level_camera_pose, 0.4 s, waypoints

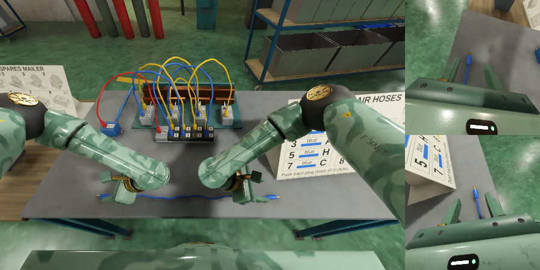R 196 512 178, 82 58 -1, -2 0 -100, 56. L -302 510 179, -82 57 1, 1 0 100, 56. Base. Head 0 52. Camera 572, 0 78 62, 100 0 0
R549628295582558499498500400056 L425628295418557501501500600056 B500500500 E500500

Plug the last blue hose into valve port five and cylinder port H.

R549628295581558498498500400056 L425628296418557500501501600056 B491501501
